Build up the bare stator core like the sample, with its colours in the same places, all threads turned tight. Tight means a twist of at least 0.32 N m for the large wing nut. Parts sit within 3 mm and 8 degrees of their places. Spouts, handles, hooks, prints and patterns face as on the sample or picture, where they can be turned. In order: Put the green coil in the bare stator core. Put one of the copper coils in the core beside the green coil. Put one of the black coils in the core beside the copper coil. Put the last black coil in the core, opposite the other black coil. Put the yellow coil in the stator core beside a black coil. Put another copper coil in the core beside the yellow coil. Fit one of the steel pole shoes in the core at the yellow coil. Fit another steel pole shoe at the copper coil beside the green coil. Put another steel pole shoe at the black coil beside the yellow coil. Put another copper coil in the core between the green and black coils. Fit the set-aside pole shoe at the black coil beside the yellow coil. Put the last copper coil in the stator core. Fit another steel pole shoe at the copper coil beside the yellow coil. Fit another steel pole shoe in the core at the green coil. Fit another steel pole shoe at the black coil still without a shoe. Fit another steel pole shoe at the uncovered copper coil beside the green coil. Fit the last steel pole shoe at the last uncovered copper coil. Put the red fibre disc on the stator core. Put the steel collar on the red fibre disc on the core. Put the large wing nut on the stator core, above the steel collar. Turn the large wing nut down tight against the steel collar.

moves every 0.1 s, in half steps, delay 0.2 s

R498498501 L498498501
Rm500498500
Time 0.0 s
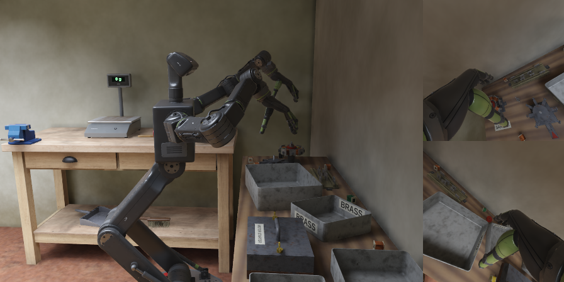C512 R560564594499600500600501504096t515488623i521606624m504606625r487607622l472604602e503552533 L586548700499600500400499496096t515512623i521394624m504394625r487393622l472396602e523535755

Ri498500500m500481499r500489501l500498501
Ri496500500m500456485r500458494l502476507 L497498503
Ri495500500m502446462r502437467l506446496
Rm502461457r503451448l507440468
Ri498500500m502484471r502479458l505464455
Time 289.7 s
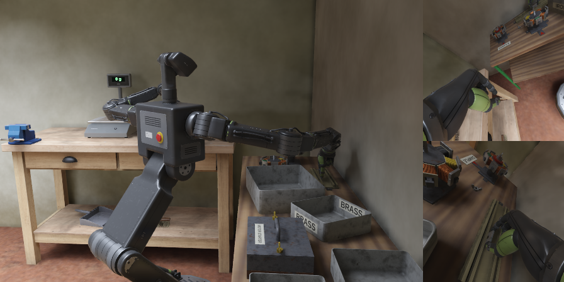C512 R625628665499600503516497599014t515527624i516569625m506544563r490541557l478541552e570576589 L460585756500600500402500478000t515464624i516442625m506457575r490460566l479461559e365562746

R482434501502512506500
R463432503501522510500e495468470
R443442507502530514500
R436454509505534515500
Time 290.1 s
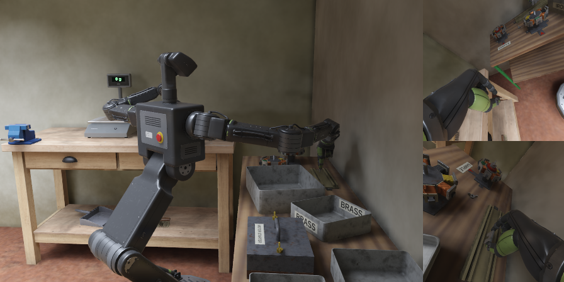C512 R622616666496600504522497598014t515527624i516569625m506545563r490542556l478542551e570572587 L460585756500600500402500478000t515464624i516442625m506457575r490460566l479461559e365562746

R432468510505534515500
R432476510507534515500
R431482508509534516500
R431488508509534516500
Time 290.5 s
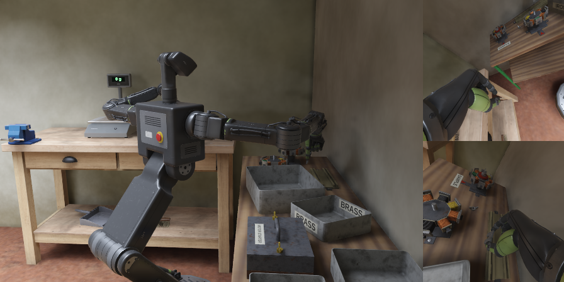C512 R608607668486599509545498589014t515527624i516569625m506545563r490542556l478542551e567567578 L459585756500600500402500478000t515464624i516442625m506457575r490460566l479461559e365562746

R433494507508534514500
R436502509510534512500
R442508507512532511500
R458514506509524510500t502516496r500501499l500500499
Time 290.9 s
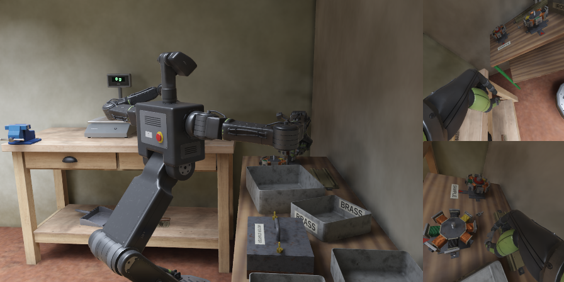C512 R593605670479596520566498575014t515527624i516569625m506545563r490542556l478542551e564566570 L459585756500600500402500478000t515464624i516442625m506457575r490460566l479461559e365562746

R476518503506516507500
R490510501503508503500
R498502499
hold
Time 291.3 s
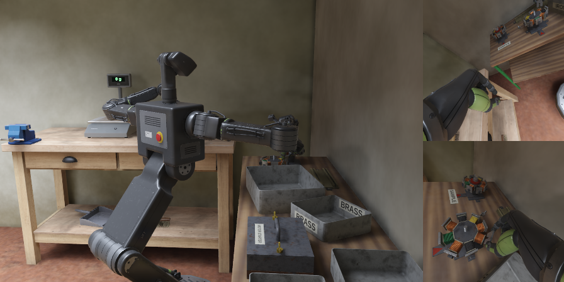C512 R585609672478593529577498564014t515527624i516569625m506545563r490543556l478542551e561566567 L459585756500600500402500478000t515464624i516442625m506457575r490460566l479461559e365562746

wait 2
R500502500502502501500
R498506501505502503500
R498508499505502503500
R498508499
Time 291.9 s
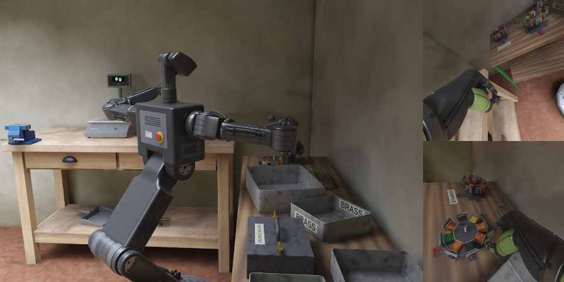C512 R585609672477592531578499563014t515527624i516569625m506545563r490543556l478542550e561567566 L459585756500600500402500478000t515464624i516442625m506457575r490460566l479461559e365562746

R499506498502502499500
R499504498
R499504498t503515496
R499504498
